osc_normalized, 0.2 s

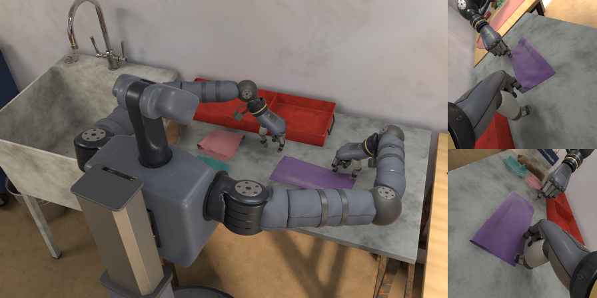R 541 -340 24, -1 4 -100, 0 100 4, 17, tips 15 24 124, 15 69 125, 6 43 74, -10 40 66, -22 39 60. L 535 -85 50, 0 2 -100, -1 100 2, 20, tips 15 -23 124, 15 -72 125, 6 -44 74, -10 -40 66, -21 -39 59. Base. Camera -539 -555 1141, 62 38 -68, 48 -88 -6

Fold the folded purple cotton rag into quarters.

[-0.013, 0.013, 0.035, -0.020, -0.003, 0.000, 0.59, 0.001, -0.012, 0.000, 0.001, 0.014, 0.000, 0.000, 0.000, 0.000, 0.000, 0.000, 0.000, 0.000, 0.000, 0.000, -0.023, 0.070, 0.074, -0.025, -0.009, 0.027, 0.59, 0.000, 0.000, 0.000, 0.000, 0.000, 0.000, 0.000, 0.000, 0.000, 0.000, 0.000, 0.000, 0.000, 0.000, 0.000, 0.000, 0.000, 0.000]
